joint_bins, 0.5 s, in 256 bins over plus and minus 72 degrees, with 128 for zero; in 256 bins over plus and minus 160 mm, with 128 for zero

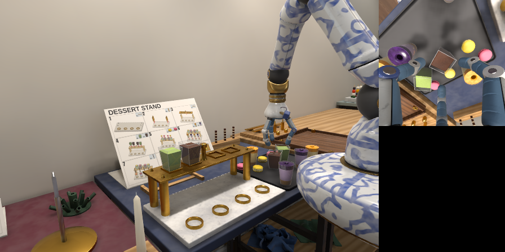R joints -29 26 -48 126 30 40 -65, 409 -77 116, 0 0 -100, 91 42 0, 67, tips 0 -42 147, 36 21 146, -36 21 146. Torso joints 525. Base. Camera -152 753 399, 78 -58 -22, -61 -79 -4

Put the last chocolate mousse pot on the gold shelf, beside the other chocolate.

131 131 131 128 131 126 125 121 128 128 128 128 128 128 128 128 128 128 128 128 128
